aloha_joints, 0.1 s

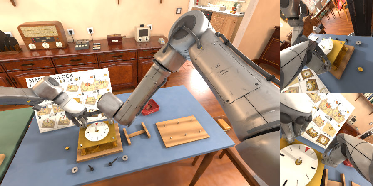R joints 105 31 -126 112 42 -56 135, 640 -15 99, 3 1 -100, 99 -10 3, 9, tips 16 33 134, 17 67 135, 7 48 68, -11 46 60. L joints 91 42 -125 65 -10 63 58, 642 129 99, -1 -4 -100, 53 85 -4, 8, tips 16 -34 134, 16 -68 135, 7 -48 68, -11 -47 60. Torso joints 726. Base. Camera 141 -24 638, 76 -23 -61, -28 -96 0
[1.590, 0.726, -2.188, 1.142, -0.178, 1.101, 1.007, 0.08, 0.016, -0.034, 0.134, 0.016, -0.068, 0.135, 0.007, -0.048, 0.068, -0.011, -0.047, 0.060, 1.825, 0.538, -2.197, 1.954, 0.737, -0.979, 2.350, 0.08, 0.016, 0.033, 0.134, 0.017, 0.067, 0.135, 0.007, 0.048, 0.068, -0.011, 0.046, 0.060, 0.726, 0.000, 0.000, 0.000]

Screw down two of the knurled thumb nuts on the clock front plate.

[1.567, 0.551, -2.180, 0.856, -0.339, 1.487, 0.684, 0.00, 0.017, -0.051, 0.129, 0.019, -0.053, 0.130, 0.007, -0.048, 0.068, -0.011, -0.046, 0.060, 1.827, 0.402, -2.101, 1.855, 1.136, -1.260, 2.588, 0.00, 0.017, 0.050, 0.129, 0.019, 0.050, 0.130, 0.007, 0.048, 0.068, -0.011, 0.046, 0.060, 0.729, 0.000, 0.000, 0.000]
